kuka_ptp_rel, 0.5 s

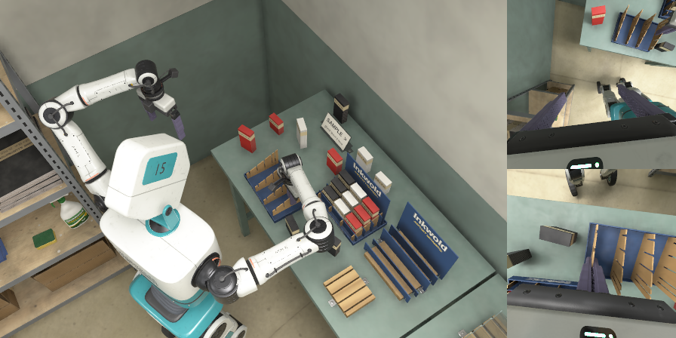R joints 92 27 -102 85 -87 79 -101, 513 -131 70, 0 0 -100, 38 93 0, 3. L joints -10 138 40 101 -38 98 -143, 347 270 412, 0 0 -100, 0 -100 0, 128. Torso joints 405. Base. Camera -188 -675 1716, 37 39 -84, 62 -78 -8

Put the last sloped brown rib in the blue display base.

R: PTP_REL {A1 -2.26, A2 -0.35, A3 -0.90, A4 -0.66, A5 -1.71, A6 -2.12, A7 0.07}
R: GRIP(0.2)
